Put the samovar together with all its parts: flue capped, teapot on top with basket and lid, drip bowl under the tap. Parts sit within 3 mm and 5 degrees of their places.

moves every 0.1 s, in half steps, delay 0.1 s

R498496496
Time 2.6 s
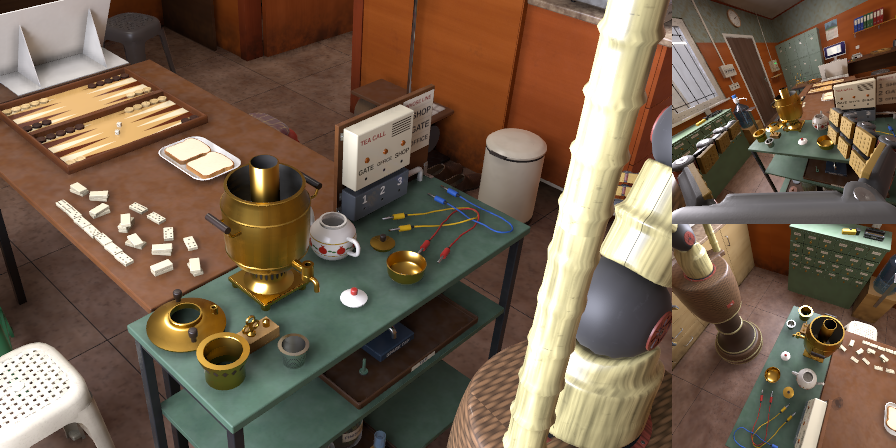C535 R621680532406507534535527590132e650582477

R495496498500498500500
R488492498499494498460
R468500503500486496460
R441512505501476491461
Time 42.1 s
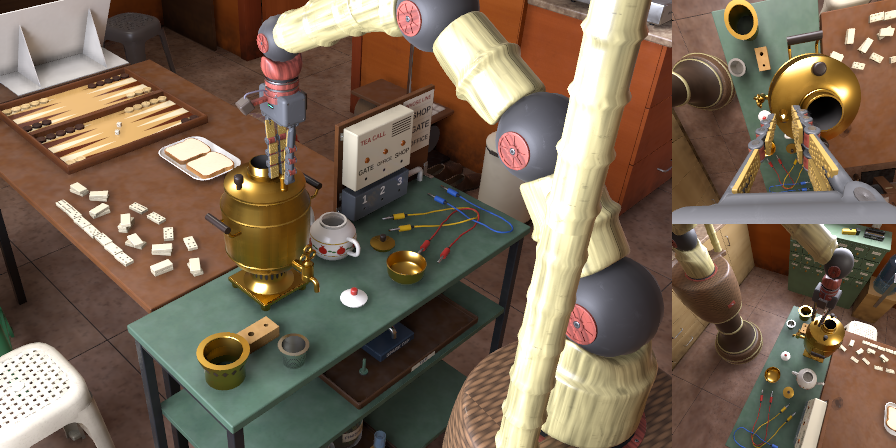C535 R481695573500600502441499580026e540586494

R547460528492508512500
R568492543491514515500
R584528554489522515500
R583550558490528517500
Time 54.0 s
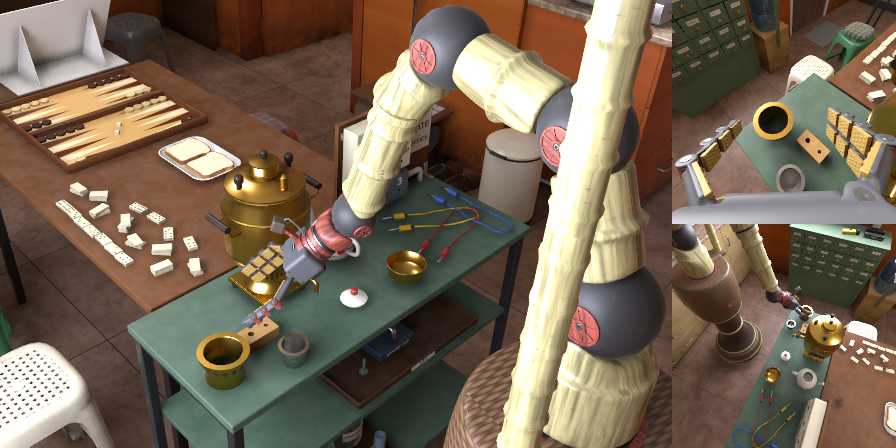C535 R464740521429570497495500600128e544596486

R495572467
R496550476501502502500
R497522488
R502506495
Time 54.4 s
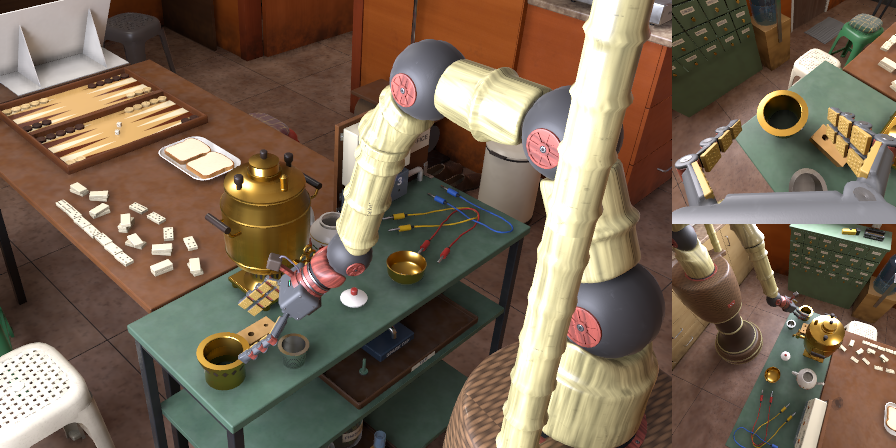C535 R463754515428570498496499600128e538608487

hold
hold
hold
R491506499
R481518497
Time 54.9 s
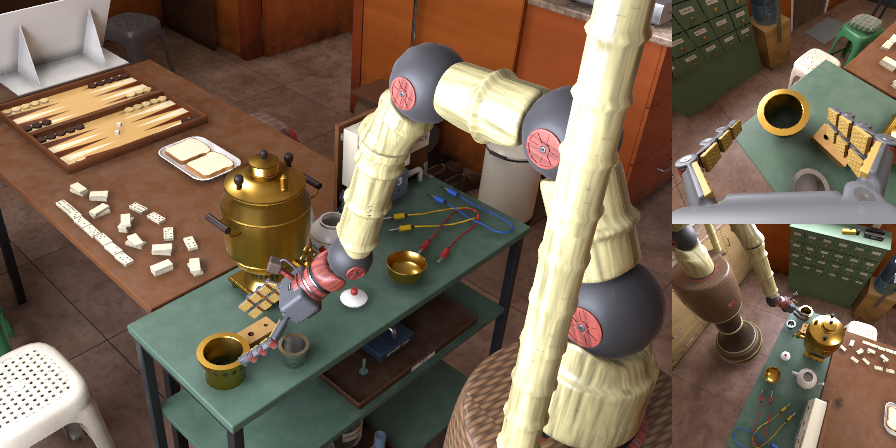C535 R463755515428569498497499600128e537610487

R474526496
R472526497
R473522498
R476520499
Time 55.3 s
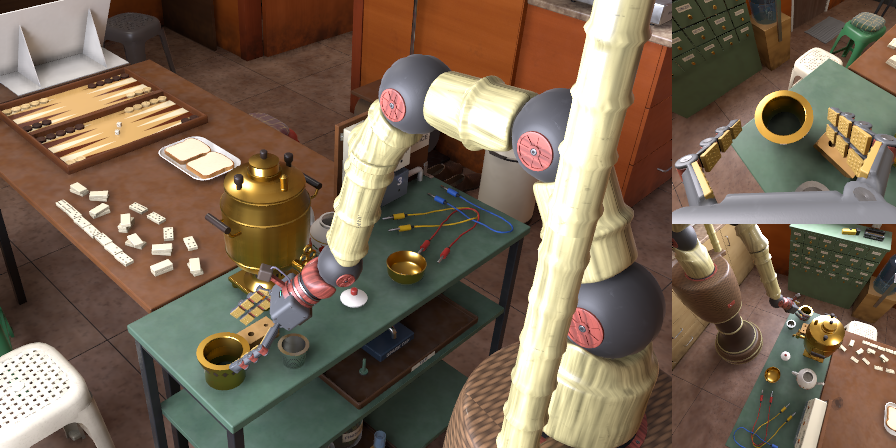C535 R458760515428570498496500600128e534615487

R480520498
R481516497
R490510498
R496500500500500500500
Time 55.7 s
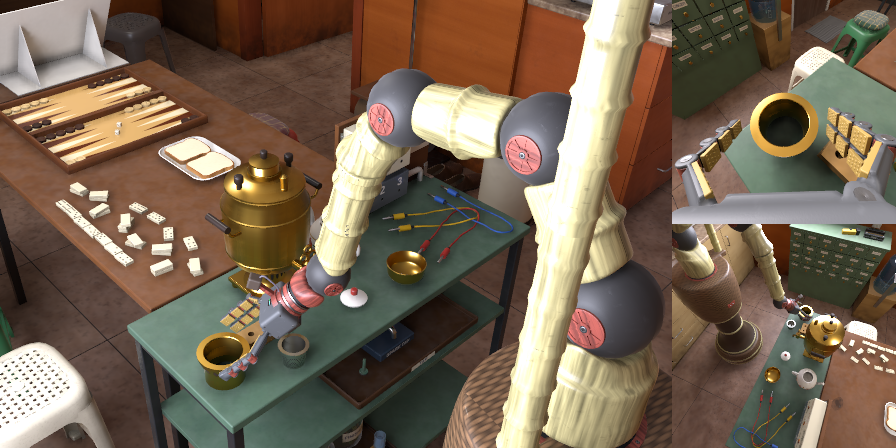C535 R452765514428569498496499600128e530620487

hold
R504496498498500501463
hold
hold
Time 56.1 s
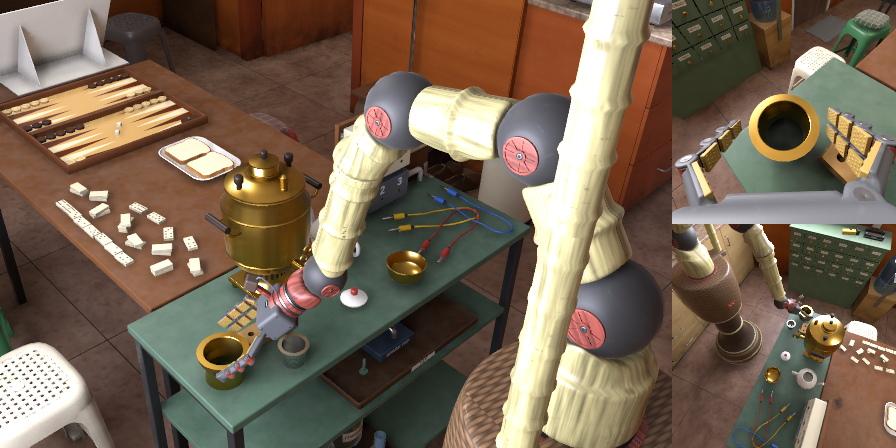C535 R452765515428569497496500600128e530620488

hold
hold
hold
hold
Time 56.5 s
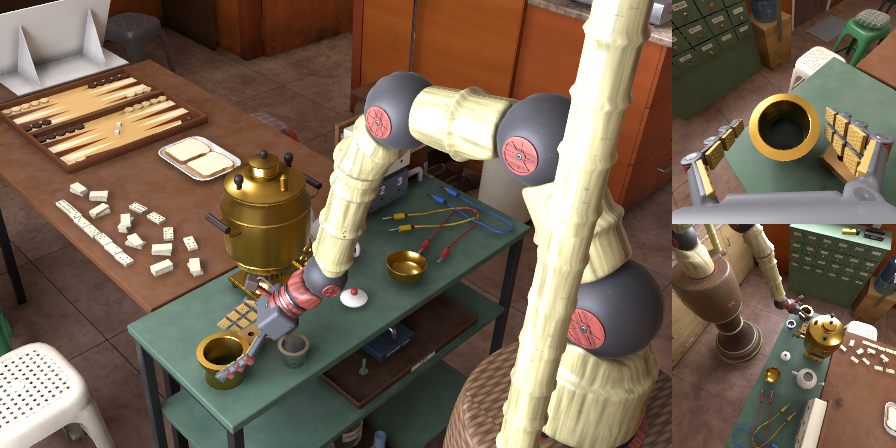C535 R452765515428569497496500600120e530620488

hold
hold
hold
hold
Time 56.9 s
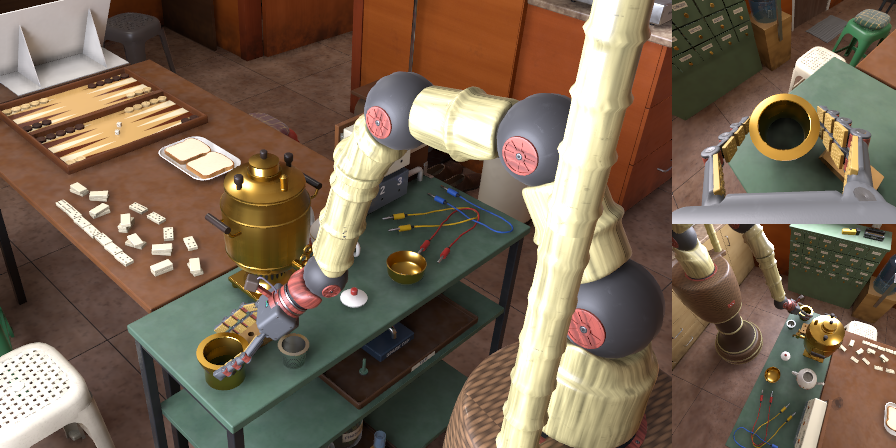C535 R452765514428569497496500600102e530620488

hold
hold
hold
R502476499
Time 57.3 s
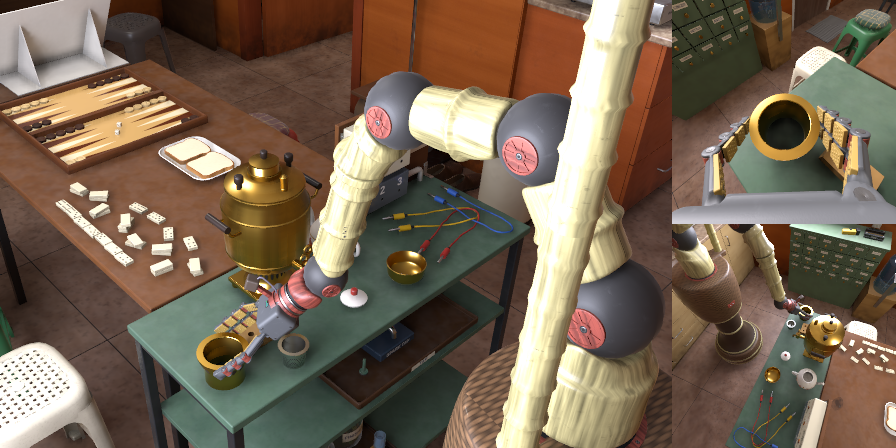C535 R452765514428569497496501600102e530620488

R503452501
R504420509
R509400516
R513388529
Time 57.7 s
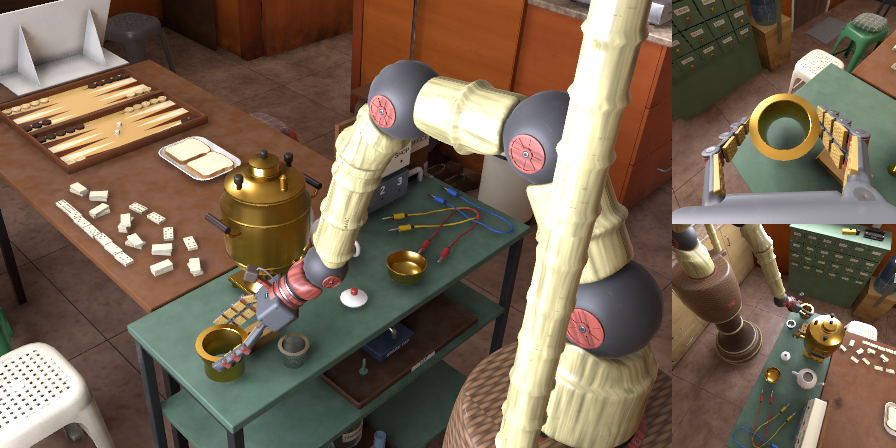C535 R452758515428570497497500600102e532614486

R515384539500498500500
R516386548
R518386553
R519386555
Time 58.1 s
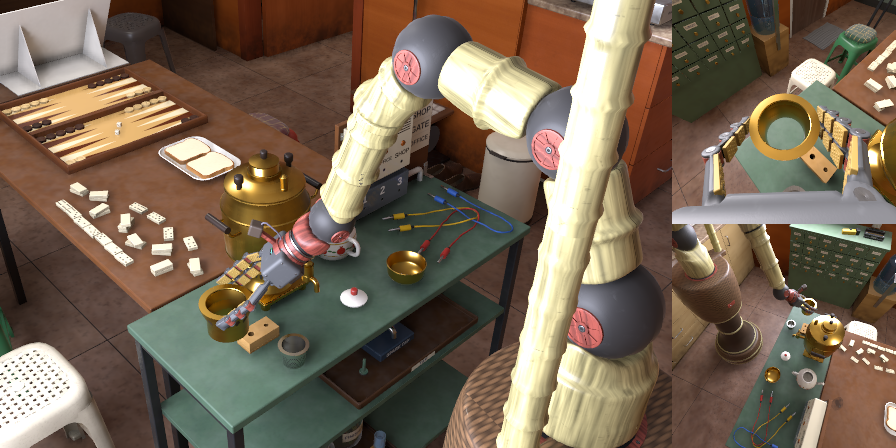C535 R455736522428570497496500600102e539597484

R520386557
R518388558
R518390558
R516388558501502502500
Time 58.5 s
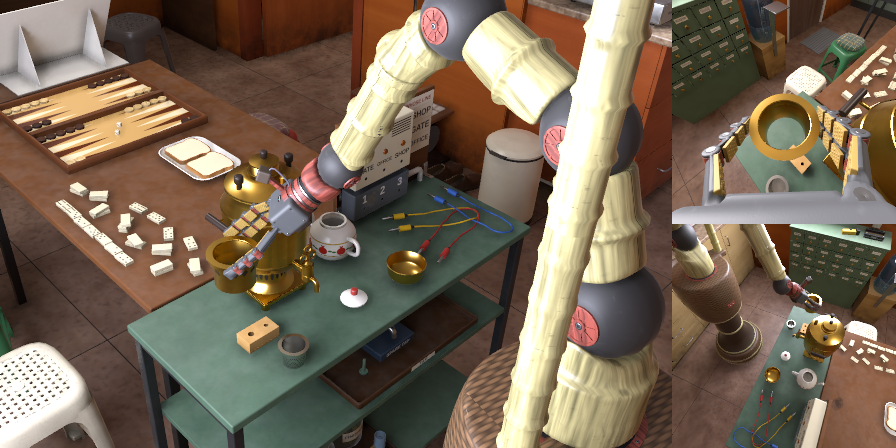C535 R459715533429570497496500600102e547583483

R517390560
R516392563500504500500
R517394565498504501500
R517398571498506501500
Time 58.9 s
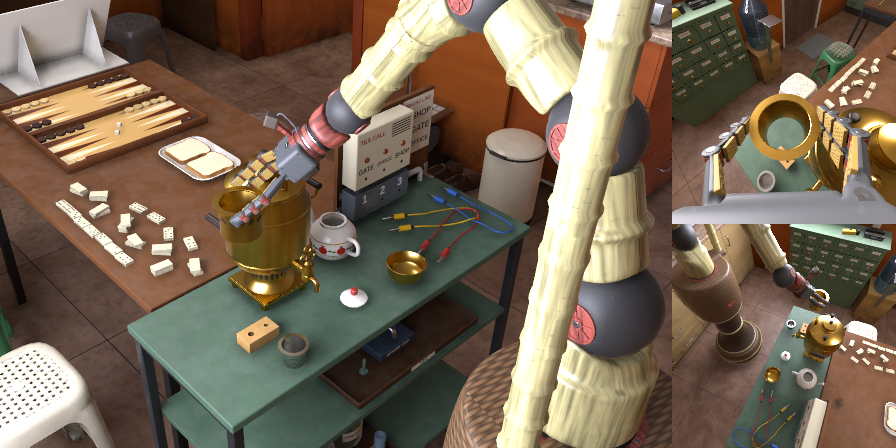C535 R462691547428570499498500600102e555572481

R519404576500508500500
R523414586500512500500
R527428593501514502500
R530454600501516502500
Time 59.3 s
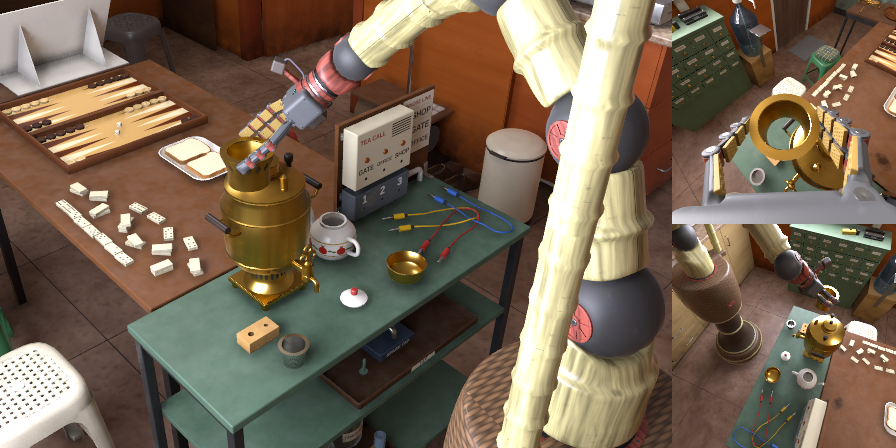C535 R465675560429570502503501600102e559569482

R530480602500518500500
R527504584500518500500
R518510558503516501500
R511506526503510501500
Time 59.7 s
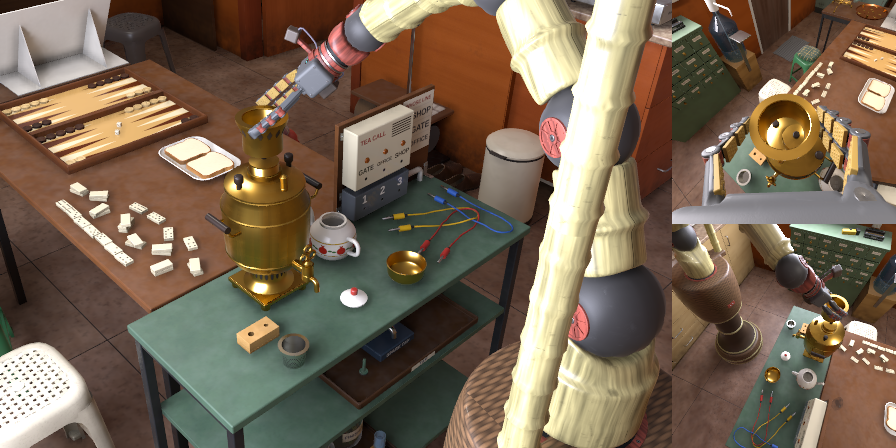C535 R471671581429570510516502599102e560573490

R506498504
hold
hold
R500498500
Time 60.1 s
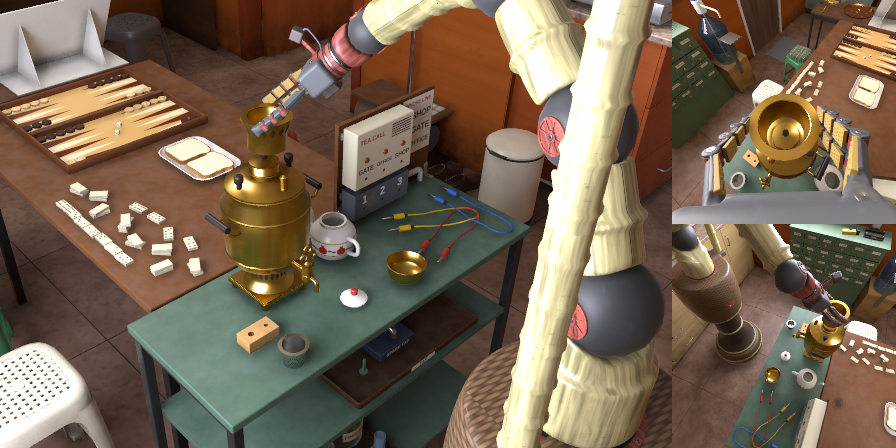C535 R472672583430570513519501598102e561573490

R496504502
R490514502
R489526500
R494536501
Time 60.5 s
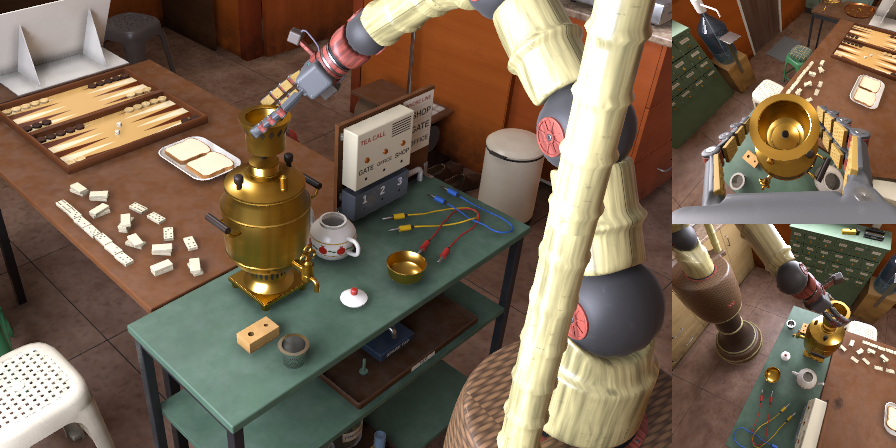C535 R471673584430570513519501598102e560575491

R500540500
R504542498
R505538496
R506530498
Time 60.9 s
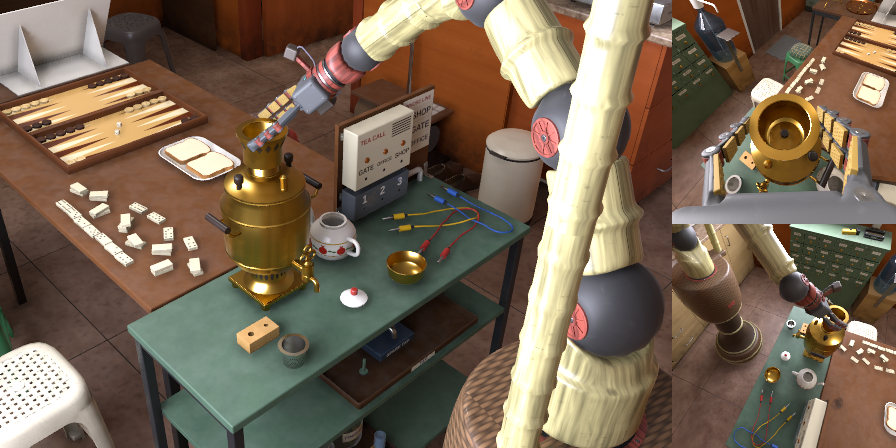C535 R469682584430570513518501598102e558578494

R504520498
R504516498
R503510497
R503504497
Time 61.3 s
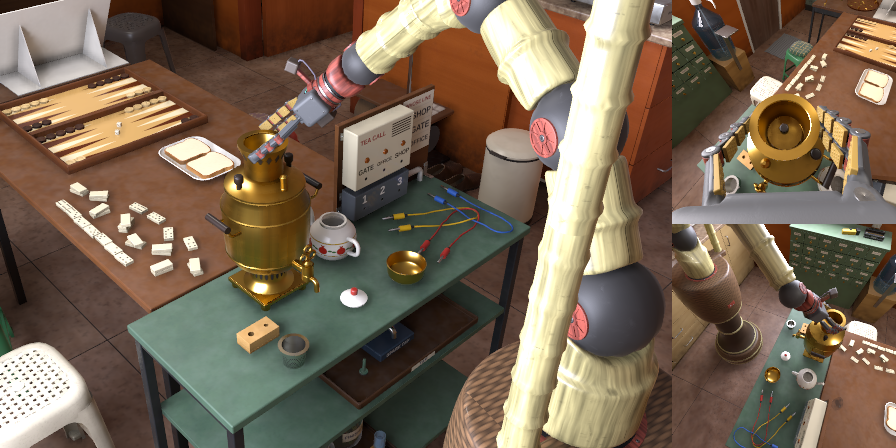C535 R469688584430570513519501598102e557581496

hold
hold
R502500499500500500522
hold
hold
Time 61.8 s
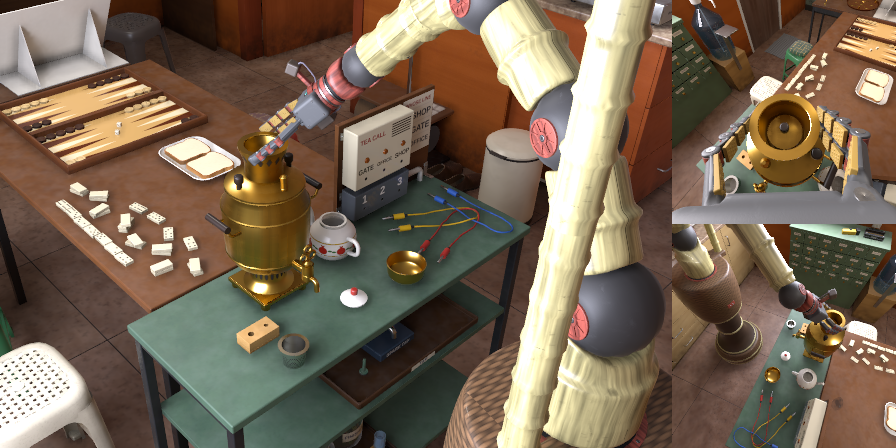C535 R469688584429570513519501598102e557581496

hold
hold
hold
hold
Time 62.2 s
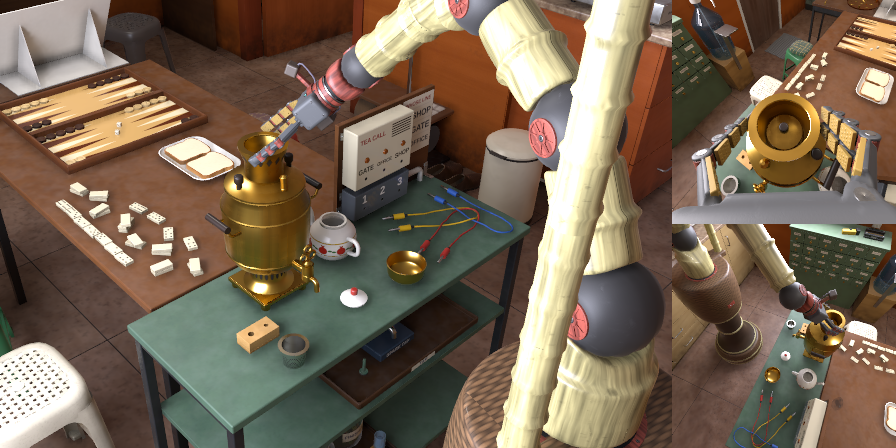C535 R469689584430570513519501598121e557582496

hold
hold
hold
R517482495
R532468493
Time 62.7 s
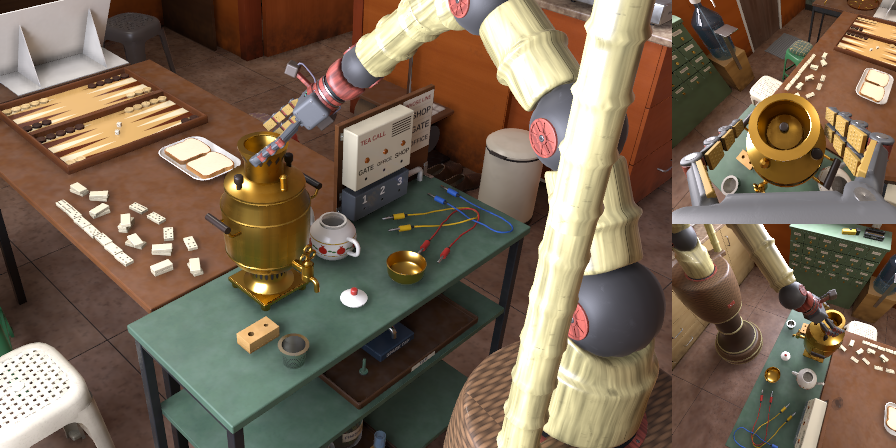C535 R469689584430570513519501598124e557581496

R542458491
R542464491500500500508
R545488498
R550518505
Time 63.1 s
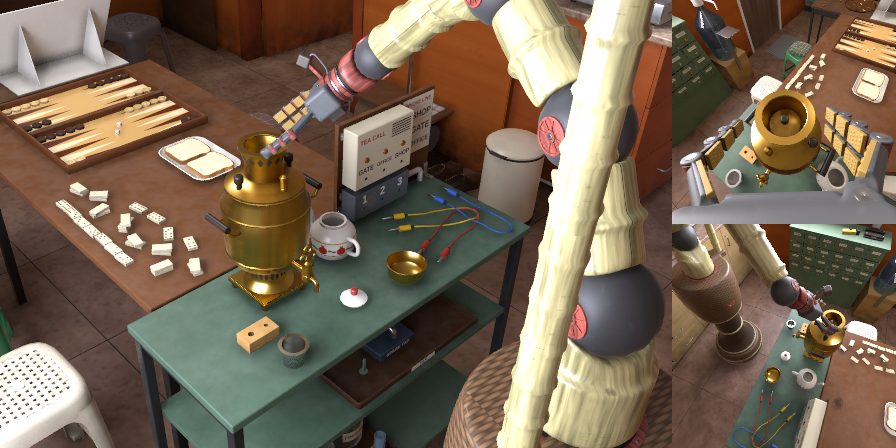C535 R476683582429570513519500598124e561577493

R563552510
R574572516
R578584521
R576588526503502501500
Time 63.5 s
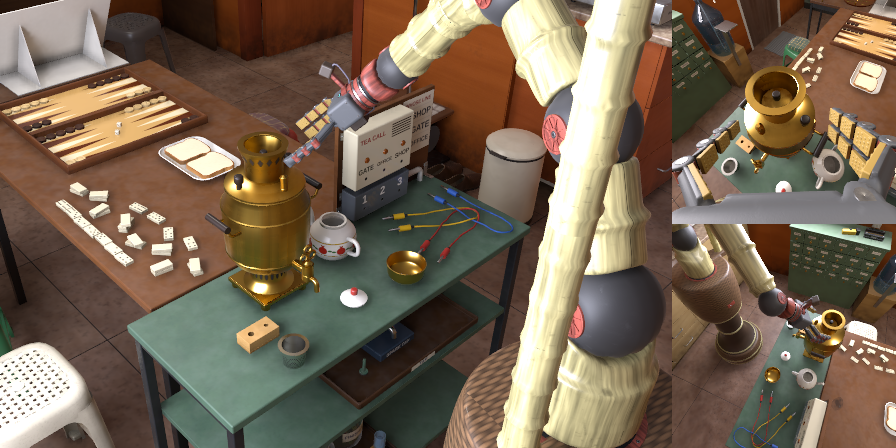C535 R488691585430570513519501598132e565579497

R569594529503504501500
R560596533501506502500
R550596540501508502500
R547598543501510502500
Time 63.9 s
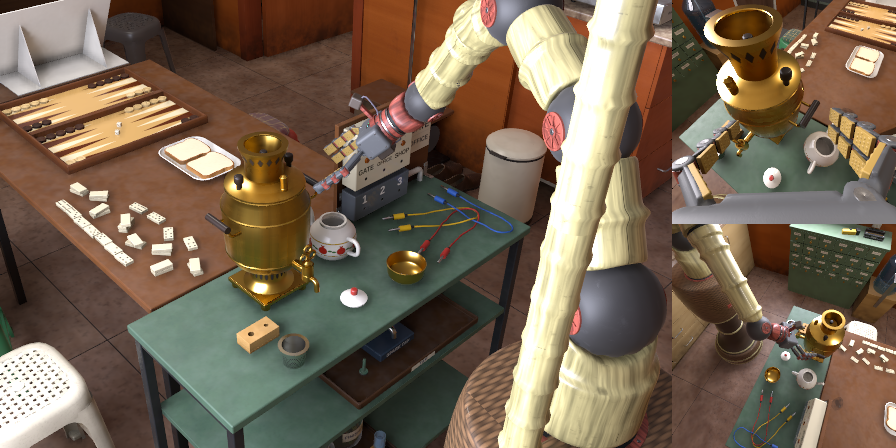C535 R501710591429569514520500598132e570590506

R542600547503512501500
R540600548503512503500
R539600546503512503500
R539600546503512503500
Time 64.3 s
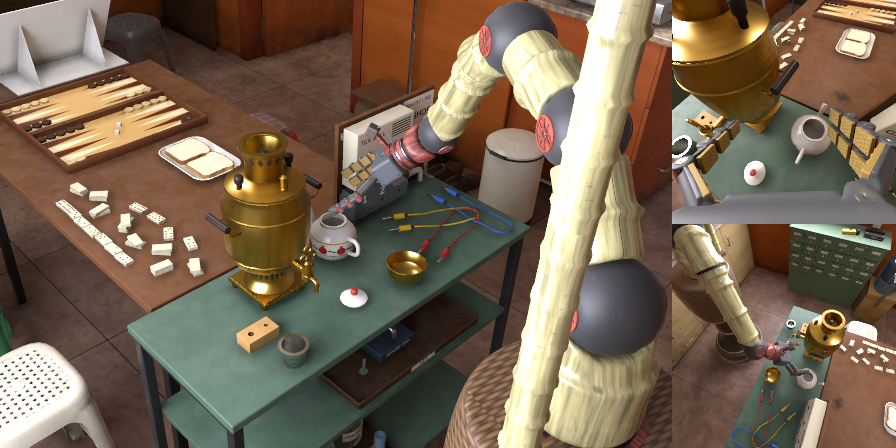C535 R511733602429567520527500596132e574611519

R537596545503514503500
R533592542502514504500
R526574535503514501500
R519552524503512501500
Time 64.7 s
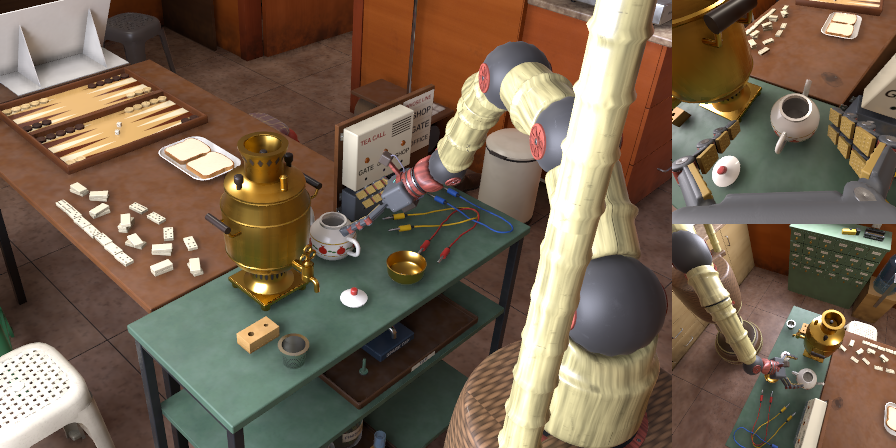C535 R517751610429566525534501594132e577625525

R509522511
hold
hold
hold
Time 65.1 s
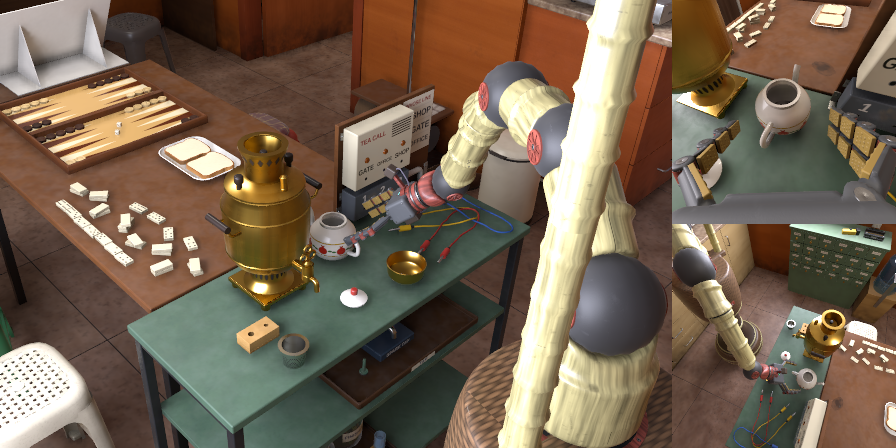C535 R520758614430565529538500592132e578632527

hold
hold
hold
R497496497
R496494495
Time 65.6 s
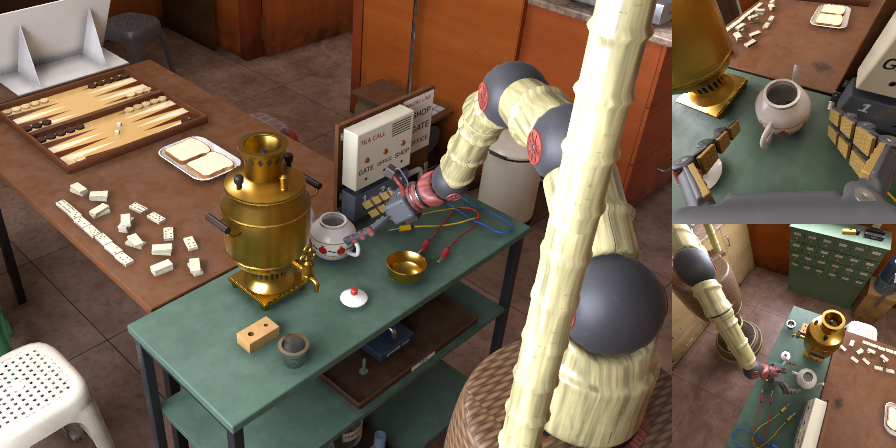C535 R520758614430565529539500592132e578632527

hold
hold
hold
R488508503
R477518508
